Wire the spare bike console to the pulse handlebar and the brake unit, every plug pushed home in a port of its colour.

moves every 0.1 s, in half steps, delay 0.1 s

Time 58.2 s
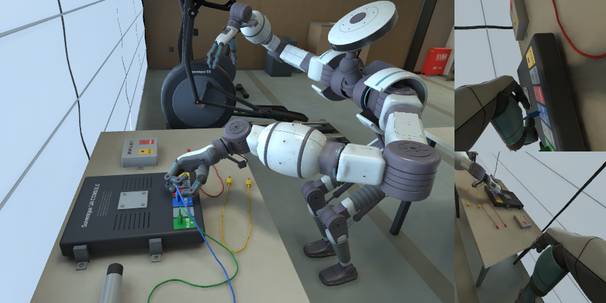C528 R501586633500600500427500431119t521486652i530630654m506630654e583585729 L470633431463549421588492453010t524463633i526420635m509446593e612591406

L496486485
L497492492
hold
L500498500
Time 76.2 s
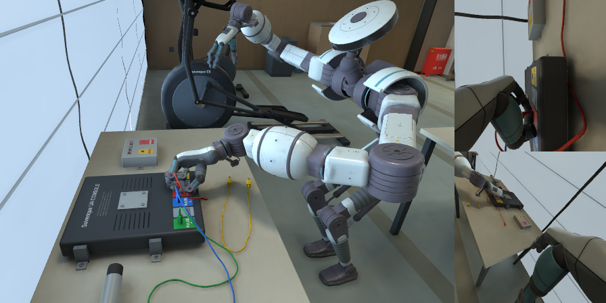C528 R502586633500600500427500431119t521486652i530630654m506630654e583584729 L468640442464555424593514466000t523457633i527430636m509444578e606596409

L499514496
L498510498t505483492i504517489
L498508498t501494498i501506497
Lt500501500i500500501
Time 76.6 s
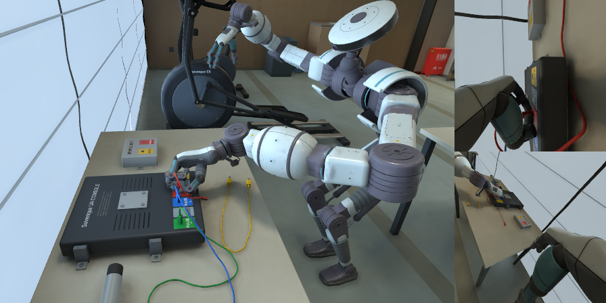C528 R502586633500600500427500431119t521486652i530630654m506630654e583584729 L468640442464555425593513466000t523457633i527430636m509444578e606596409

Li500499500
Lt500501500i500499500
Lt500501500i500499500
Lt500503500i499497500
Lt501507500i499490500m500501504
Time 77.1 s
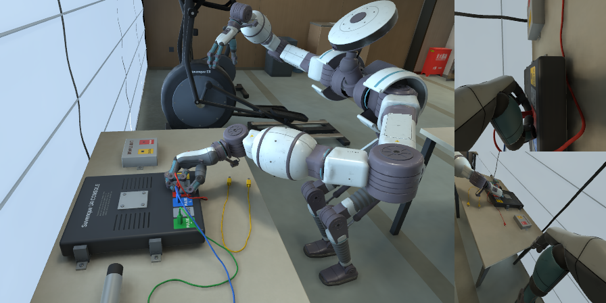C528 R502586633500600500427500431119t521486652i530630654m506630654e583584729 L468640441465555424593513466002t523459633i527429636m509444578e606596409

Lt501507500i499489499m500501507
Lt502506500m500500507
L500500500t502505501i500499499m500500508
L502490500i500502500m500500507
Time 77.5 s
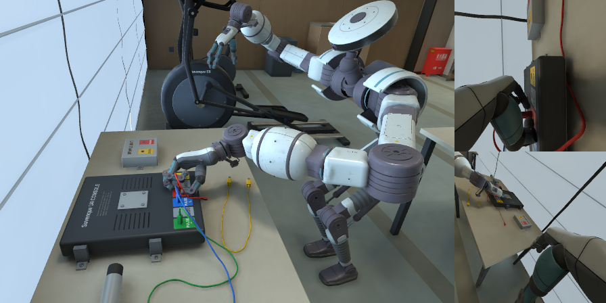C528 R501586633500600500427500431119t521486652i530630654m506630654e583584729 L468640441465555424593513466013t523465632i526418635m509445585e605596409

L502480500t502503502m500501506
L500474500t501501501
L500478500t500497500
L500488500t499496500
